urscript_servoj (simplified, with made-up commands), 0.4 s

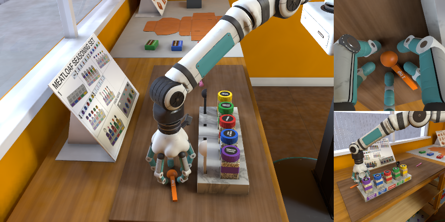R joints -40 84 35 0 61 -58, 617 472 23, 0 0 -100, -14 99 0, 53, tips 0 -35 146, 33 -11 146, 21 28 146, -20 28 146, -32 -11 146. Torso joints 756. Base. Camera 545 1164 660, 9 -84 -53, -100 -8 -4
servoj([-0.7005, 1.4733, 0.6037, 0.0048, 1.0608, -1.0173])
rq_move(169)
set_thumb([0.000, -0.035, 0.146])
set_index([0.033, -0.011, 0.146])
set_middle([0.021, 0.028, 0.146])
set_ring([-0.020, 0.028, 0.146])
set_little([-0.032, -0.011, 0.146])
set_torso([0.756])
set_base([0.000, 0.000, 0.0000])

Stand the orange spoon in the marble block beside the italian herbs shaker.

servoj([-0.7012, 1.4774, 0.6017, 0.0006, 1.0607, -1.0134])
rq_move(216)
set_thumb([0.000, -0.019, 0.146])
set_index([0.018, -0.005, 0.146])
set_middle([0.011, 0.015, 0.147])
set_ring([-0.011, 0.015, 0.146])
set_little([-0.018, -0.006, 0.146])
set_base([0.000, 0.000, -0.0001])
